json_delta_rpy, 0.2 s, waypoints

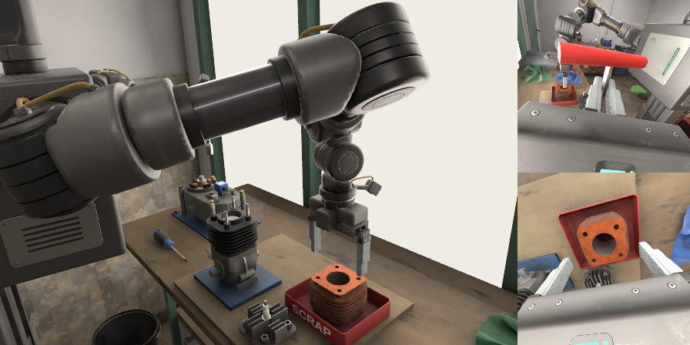R 521 -192 147, 0 0 -100, 17 -98 0, 110. L 421 236 393, -22 -98 0, -98 22 0, 9. Base. Camera 98 -724 565, 41 85 -32, 89 -46 -6

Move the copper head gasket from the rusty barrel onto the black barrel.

{"right": {"position": {"x": -0.7, "y": 0.6, "z": -7.1}, "rotation": {"roll": 0.2, "pitch": -0.1, "yaw": -0.1}}, "left": {"position": {"x": -1.5, "y": 1.1, "z": 1.0}, "rotation": {"roll": 0.1, "pitch": 0.1, "yaw": -0.6}, "grip": 0.04}, "base": {"forward": 0.1, "left": 0.0, "turn_left": 0.0}}
